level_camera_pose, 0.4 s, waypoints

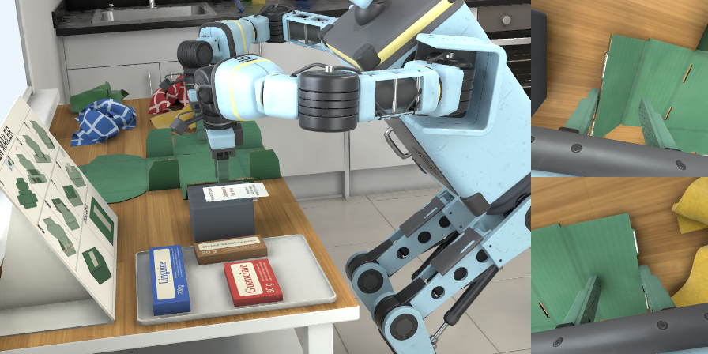R -195 554 1974, 1 100 -9, -17 9 98, 51. L -113 518 1504, -3 99 16, -17 -16 97, 51. Base. Camera 570, -1 33 95, 100 5 0
R451638744501600491483509598051 L472630626497599516483484597051 B500500500

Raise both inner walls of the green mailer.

R451637742501599489483511598050 L470634636498599511483489598051
